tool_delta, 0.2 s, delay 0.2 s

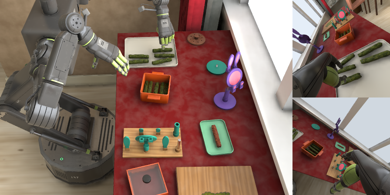R -134 821 846, -1 100 0, 99 1 -11, 96, tips 15 -12 123, 21 106 124, 4 106 125, -13 107 122, -28 104 102. L 76 1074 1268, 0 100 -1, -23 1 97, 13, tips 15 -27 124, 15 -67 126, 6 -44 74, -10 -40 66, -21 -39 59. Base. Camera 1142, 0 76 65, 100 0 0

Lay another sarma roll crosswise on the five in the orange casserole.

R500500500500500500500 L493519504499500513499t500500500i500500500m500500500r500500500l500500499 B500500500
